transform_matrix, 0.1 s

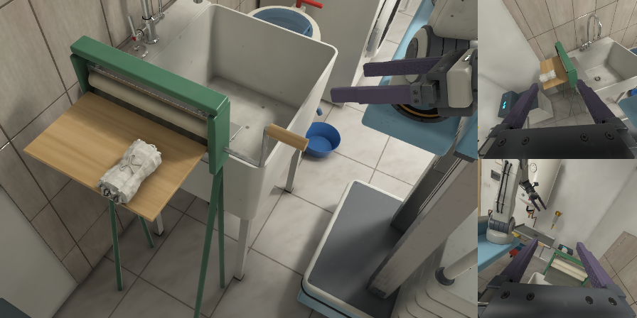R 596 -65 852, -16 98 -7, 93 17 32, 80. L 374 460 815, 85 -6 -52, -19 -96 -21, 80. Camera 326 887 1185, 26 -53 -81, -87 -49 3
right matrix: -0.328 0.931 -0.158 0.596 0.014 0.173 0.985 -0.065 0.944 0.321 -0.070 0.852; gripper: 0.080
left matrix: 0.486 -0.189 0.853 0.374 -0.274 -0.960 -0.056 0.460 0.830 -0.207 -0.519 0.815; gripper: 0.080

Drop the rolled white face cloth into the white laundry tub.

right matrix: -0.328 0.931 -0.159 0.596 0.014 0.173 0.985 -0.065 0.945 0.321 -0.070 0.822
left matrix: 0.486 -0.189 0.853 0.374 -0.274 -0.960 -0.056 0.460 0.830 -0.206 -0.518 0.784
